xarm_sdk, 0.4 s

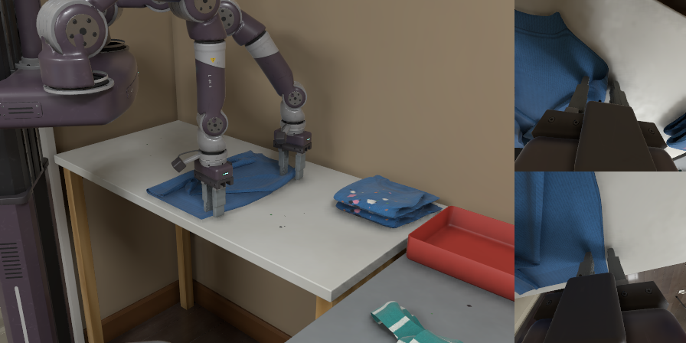R 317 -47 15, -1 0 -100, 54 -84 0, 28. L 546 152 15, -1 0 -100, 75 -66 -1, 41. Base. Camera 267 -1280 624, 12 92 -38, 99 -13 0
right.set_servo_cartesian([316.9, -46.5, 14.7, -179.7, 0.7, 32.7])
right.set_gripper_position(251)
left.set_servo_cartesian([545.6, 151.8, 15.3, -179.6, 0.1, 48.4])
left.set_gripper_position(367)
base.move(0.0, 0.0, 0.0)

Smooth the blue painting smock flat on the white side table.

right.set_servo_cartesian([314.4, -42.3, 13.1, -180.0, 0.6, 32.7])
right.set_gripper_position(145)
left.set_servo_cartesian([541.4, 155.9, 14.3, -179.7, 0.1, 48.4])
left.set_gripper_position(294)
base.move(0.2, -0.1, 0.0)
